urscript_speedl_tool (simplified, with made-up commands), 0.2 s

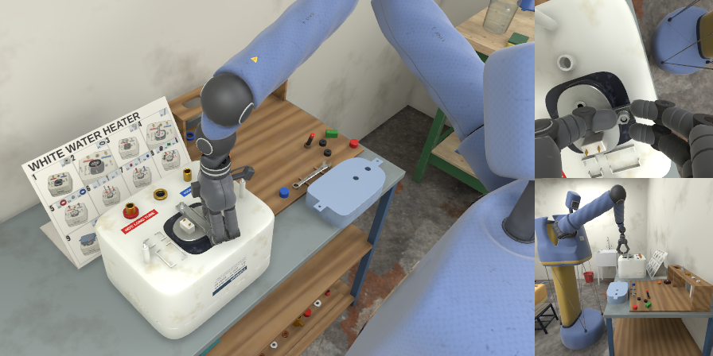R -58 871 726, -1 100 0, 42 0 -91, 14, tips 0 -19 159, 15 16 160, -15 17 160. Base. Camera 1113, 5 70 71, 100 -7 0

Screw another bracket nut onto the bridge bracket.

speedl(in_tool([-0.002, -0.015, 0.001, 0.02, 0.02, -1.78]), a=5)
rq_move(232)
set_thumb([0.000, 0.000, 0.000])
set_index([0.000, 0.000, 0.000])
set_middle([0.000, 0.000, 0.000])
set_base([0.000, 0.000, 0.00])
